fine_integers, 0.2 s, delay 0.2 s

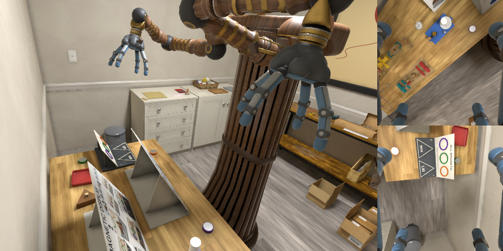R 553 -411 531, 29 14 -95, 67 -74 10, 195, tips 0 -110 179, 109 0 179, 0 109 179, -109 0 179. L 484 501 586, 22 -1 -98, 0 -100 1, 195, tips 0 110 179, 110 0 179, 0 -110 179, -110 0 179. Base. Camera 924 766 772, -52 -74 -43, -84 53 10
55318,-41129,53066,-28666,-11291,-5099,19540,0,-10957,17894,10938,2,17899,1,10938,17899,-10940,2,17898,48375,50110,58588,31168,-57,3423,19540,0,10979,17881,10986,0,17877,-1,-10985,17878,-10987,1,17877,0,0,0

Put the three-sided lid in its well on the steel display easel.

56362,-40527,52820,-28693,-11309,-4971,19540,0,-10955,17894,10935,2,17900,2,10935,17900,-10935,2,17900,49445,50718,58011,31139,-55,3312,19540,0,10979,17881,10987,0,17877,-1,-10987,17877,-10987,0,17877,4853,2526,327
